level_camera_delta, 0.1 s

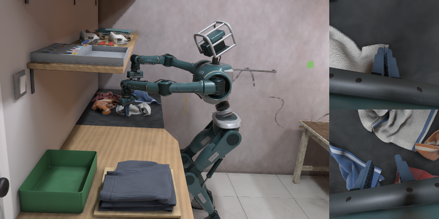R -184 568 2233, 0 100 0, -84 0 -55, 44. L -211 698 2002, 4 100 5, -65 6 -76, 4. Base. Camera 1516, 2 31 95, 100 -6 0

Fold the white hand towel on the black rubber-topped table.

R500499500 L504486497497502503496 B500500500
